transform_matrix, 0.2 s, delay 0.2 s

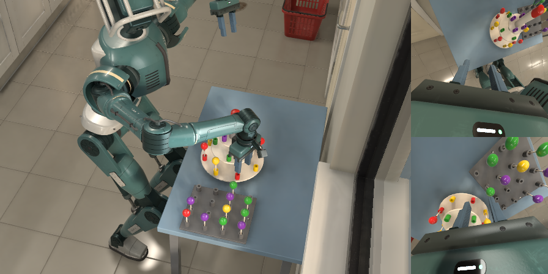R 514 -185 160, -1 -2 -100, -36 -93 2, 41. L 294 259 353, 31 -29 -91, -42 -90 15, 44. Base. Camera 821 -1385 1577, -24 65 -72, 93 36 2
right matrix: 0.935 -0.356 -0.006 0.514 -0.356 -0.934 -0.015 -0.185 0.000 0.017 -1.000 0.160; gripper: 0.041
left matrix: 0.854 -0.418 0.309 0.294 -0.333 -0.897 -0.292 0.259 0.399 0.146 -0.905 0.353; gripper: 0.044
base: 0.000 0.000 0.000

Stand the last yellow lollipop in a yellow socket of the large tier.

right matrix: 0.704 -0.710 -0.002 0.510 -0.710 -0.704 -0.005 -0.279 0.002 0.005 -1.000 0.134
left matrix: 0.854 -0.417 0.309 0.294 -0.333 -0.897 -0.291 0.259 0.399 0.146 -0.905 0.353
